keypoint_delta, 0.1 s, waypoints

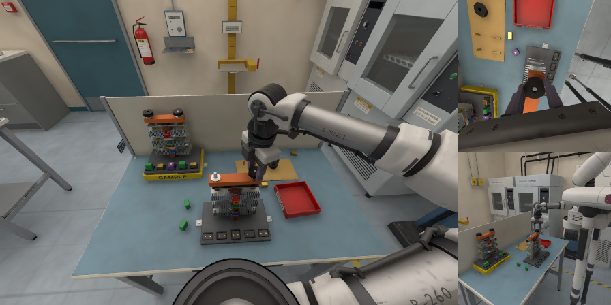R 78 391 327, -1 100 0, 45 0 -90, 36. Base. Camera 644, 0 69 72, 100 0 0

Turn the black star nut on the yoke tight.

R500500500495500512505500488 B500500500
